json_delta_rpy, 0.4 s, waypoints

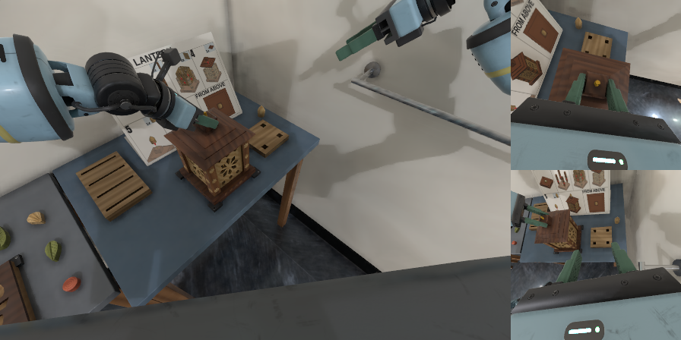R 605 -255 364, 45 55 -70, 76 -64 -1, 55. L 593 59 221, 45 -53 -72, -77 -64 -1, 38. Base. Head -7 52. Camera 166 -9 551, 61 -7 -79, -12 -99 0

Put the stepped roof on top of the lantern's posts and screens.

{"right": {"position": {"x": -0.2, "y": 0.0, "z": 0.1}}, "left": {"rotation": {"roll": -0.1, "pitch": 0.0, "yaw": 0.0}, "grip": 0.50}, "base": {"forward": 0.0, "left": 0.1, "turn_left": 0.0}}
